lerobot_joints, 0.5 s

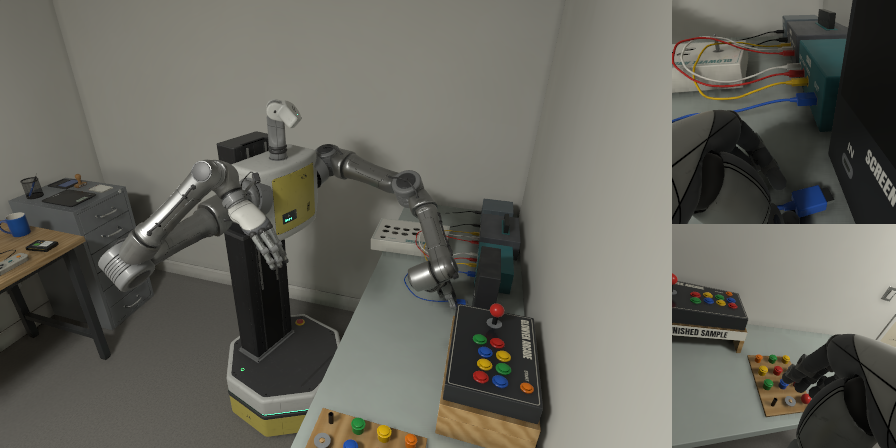R joints 4 84 49 132 -92 101 -121, 381 -382 333, 18 18 -97, 94 -33 12, 104, tips 9 -10 133, 25 112 135, 7 113 135, -11 113 131. L joints 91 15 -106 50 -102 99 2, 714 118 11, 48 27 -84, 48 -87 0, 11, tips 17 -32 122, 18 -71 124, 7 -46 80, -11 -44 71. Torso joints 642. Base. Camera 1080 -1024 904, -53 71 -47, 80 60 -1
{"right_j1.pos": 3.8, "right_j2.pos": 83.9, "right_j3.pos": 48.9, "right_j4.pos": 131.5, "right_j5.pos": -92.1, "right_j6.pos": 100.7, "right_j7.pos": -120.8, "right_grip.pos": 100, "right_thumb_x.pos": 8.8, "right_thumb_y.pos": -10.0, "right_thumb_z.pos": 133.1, "right_index_x.pos": 24.9, "right_index_y.pos": 112.3, "right_index_z.pos": 134.9, "right_middle_x.pos": 6.5, "right_middle_y.pos": 112.7, "right_middle_z.pos": 135.3, "right_ring_x.pos": -11.4, "right_ring_y.pos": 113.1, "right_ring_z.pos": 131.3, "left_j1.pos": 90.9, "left_j2.pos": 15.3, "left_j3.pos": -105.8, "left_j4.pos": 50.0, "left_j5.pos": -102.4, "left_j6.pos": 99.0, "left_j7.pos": 2.4, "left_grip.pos": 10, "left_thumb_x.pos": 16.6, "left_thumb_y.pos": -31.6, "left_thumb_z.pos": 122.1, "left_index_x.pos": 17.7, "left_index_y.pos": -70.9, "left_index_z.pos": 123.7, "left_middle_x.pos": 6.8, "left_middle_y.pos": -46.5, "left_middle_z.pos": 80.3, "left_ring_x.pos": -10.7, "left_ring_y.pos": -43.7, "left_ring_z.pos": 71.2, "t1.pos": 641.8, "forward.pos": 0.0, "left.pos": 0.0, "turn_left.pos": 0.0}

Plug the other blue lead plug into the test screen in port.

{"right_j1.pos": 3.8, "right_j2.pos": 84.0, "right_j3.pos": 48.7, "right_j4.pos": 131.5, "right_j5.pos": -92.2, "right_j6.pos": 100.6, "right_j7.pos": -120.8, "right_grip.pos": 100, "right_thumb_x.pos": 8.8, "right_thumb_y.pos": -9.9, "right_thumb_z.pos": 133.1, "right_index_x.pos": 24.9, "right_index_y.pos": 112.2, "right_index_z.pos": 134.9, "right_middle_x.pos": 6.5, "right_middle_y.pos": 112.7, "right_middle_z.pos": 135.4, "right_ring_x.pos": -11.4, "right_ring_y.pos": 113.0, "right_ring_z.pos": 131.4, "left_j1.pos": 89.8, "left_j2.pos": 14.5, "left_j3.pos": -106.1, "left_j4.pos": 48.5, "left_j5.pos": -102.9, "left_j6.pos": 98.1, "left_j7.pos": 2.1, "left_grip.pos": 10, "left_thumb_x.pos": 16.6, "left_thumb_y.pos": -33.4, "left_thumb_z.pos": 121.8, "left_index_x.pos": 17.8, "left_index_y.pos": -68.6, "left_index_z.pos": 122.9, "left_middle_x.pos": 6.7, "left_middle_y.pos": -46.7, "left_middle_z.pos": 80.6, "left_ring_x.pos": -10.7, "left_ring_y.pos": -43.7, "left_ring_z.pos": 71.2, "t1.pos": 641.7, "forward.pos": 0.0, "left.pos": 0.0, "turn_left.pos": 0.0}
